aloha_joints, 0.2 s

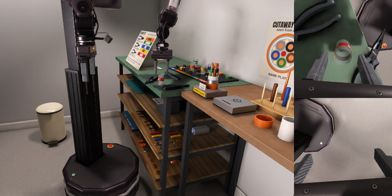R joints 55 82 -99 133 -59 -32 102, 232 -281 981, 0 0 -100, 51 -86 0, 110. L joints 75 36 -117 105 -58 -21 84, 361 140 928, 1 0 -100, -95 -31 0, 52. Torso joints 928. Base. Camera 834 -876 1187, -45 82 -35, 87 49 2
[1.317, 0.630, -2.041, 1.838, -1.005, -0.359, 1.473, 0.47, 0.967, 1.427, -1.732, 2.328, -1.024, -0.561, 1.789, 1.00, 0.928, 0.000, 0.000, 0.000]

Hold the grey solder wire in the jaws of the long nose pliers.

[1.374, 0.649, -2.028, 1.899, -1.059, -0.332, 1.520, 0.47, 0.968, 1.426, -1.731, 2.327, -1.025, -0.560, 1.789, 1.00, 0.928, 0.000, 0.000, 0.000]
